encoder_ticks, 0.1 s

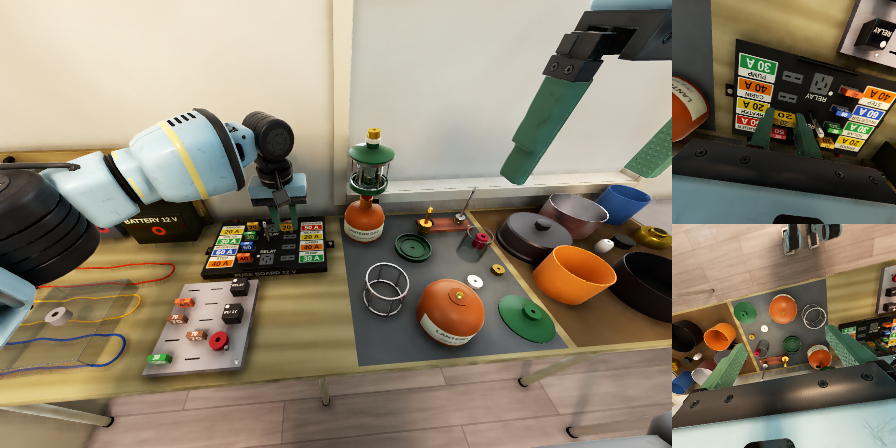R joints 8 135 60 110 -41 98 -124, 365 -232 362, 0 0 -100, 0 100 0, 110. L joints 123 14 -91 67 94 -91 53, 608 77 91, -1 -1 -100, 1 100 -1, 28. Torso joints 367. Base. Camera 211 -7 453, 73 -6 -68, -8 -100 0
2144,3585,2728,3303,1583,3158,633,110,3447,2211,1011,2813,3113,1014,2646,28,367,0,0,2048

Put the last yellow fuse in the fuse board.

2144,3585,2728,3303,1584,3158,633,110,3426,2177,1010,2714,3094,1029,2581,0,367,0,0,2048
